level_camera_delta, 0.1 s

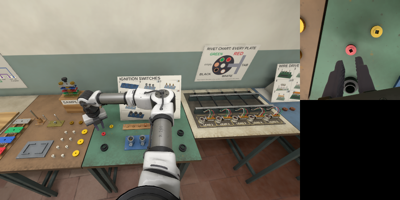R -295 601 436, 0 100 0, 84 0 54, 19. Base. Camera 679, 0 66 75, 100 0 0

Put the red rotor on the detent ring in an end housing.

R501516501 B500500500
